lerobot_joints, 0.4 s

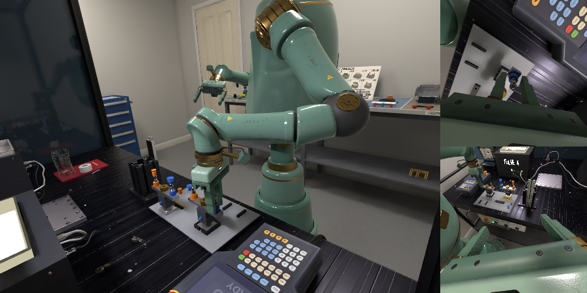R joints 9 55 -25 138 -118 60 -52, 321 -109 296, 23 82 -53, 97 -19 13, 110. L joints -31 42 19 120 81 -111 25, 220 439 106, -1 0 -100, 31 95 0, 30. Torso joints 455. Base. Camera 109 954 450, 15 -93 -33, -99 -13 -8
{"right_j1.pos": 8.7, "right_j2.pos": 54.9, "right_j3.pos": -25.3, "right_j4.pos": 137.6, "right_j5.pos": -118.4, "right_j6.pos": 59.6, "right_j7.pos": -52.1, "right_grip.pos": 100, "left_j1.pos": -31.5, "left_j2.pos": 41.6, "left_j3.pos": 18.8, "left_j4.pos": 120.5, "left_j5.pos": 80.6, "left_j6.pos": -110.7, "left_j7.pos": 25.5, "left_grip.pos": 27, "t1.pos": 454.8, "forward.pos": 0.0, "left.pos": 0.0, "turn_left.pos": 0.0}

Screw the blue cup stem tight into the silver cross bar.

{"right_j1.pos": 8.8, "right_j2.pos": 54.9, "right_j3.pos": -25.2, "right_j4.pos": 137.7, "right_j5.pos": -118.4, "right_j6.pos": 59.7, "right_j7.pos": -51.9, "right_grip.pos": 100, "left_j1.pos": -29.2, "left_j2.pos": 36.1, "left_j3.pos": 21.1, "left_j4.pos": 120.8, "left_j5.pos": 80.1, "left_j6.pos": -116.5, "left_j7.pos": 80.7, "left_grip.pos": 27, "t1.pos": 454.0, "forward.pos": 0.0, "left.pos": -0.1, "turn_left.pos": 0.0}
